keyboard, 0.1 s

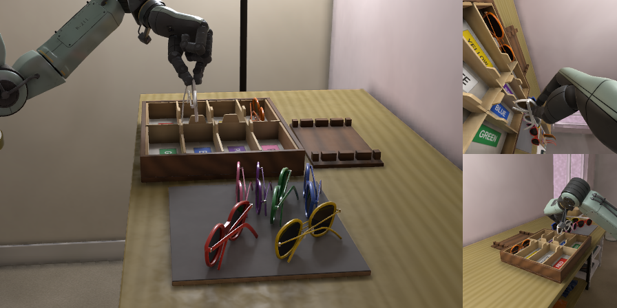R -73 305 1279, 13 70 -70, 98 -18 1, 0, tips 20 43 149, 23 60 150, 8 54 76, -14 52 67. Base. Camera 467, 0 35 94, 100 0 0

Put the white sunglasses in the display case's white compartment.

> a2 w24
